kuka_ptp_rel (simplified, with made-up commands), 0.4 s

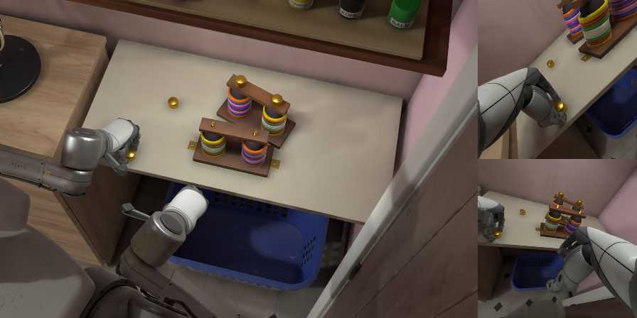R joints 12 32 -68 141 -15 -99 90, 385 -81 102, 6 25 -97, 98 -21 0, 44, tips 12 9 134, 16 92 135, 7 47 80, -11 43 71. L joints 25 40 -70 120 -2 -82 82, 495 124 18, 2 0 -100, -100 0 -2, 15, tips 15 -27 134, 16 -68 136, 7 -47 80, -11 -43 71. Torso joints 861. Base. Camera 13 -385 1287, 41 18 -89, 44 -90 2

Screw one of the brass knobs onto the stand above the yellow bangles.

R: GRIP(43.7)
L: PTP_REL {A1 0.01, A2 0.02, A3 0.02, A4 0.13, A5 0.03, A6 -0.11, A7 -0.02}
L: GRIP(0.0)
L: SET_thumb({thumb_x 1.3, thumb_y -22.1, thumb_z -6.7})
L: SET_index({index_x 3.5, index_y 19.5, index_z -8.1})
L: SET_middle({middle_x 0.0, middle_y -0.6, middle_z -3.8})
L: SET_ring({ring_x 0.0, ring_y 0.0, ring_z -3.1})
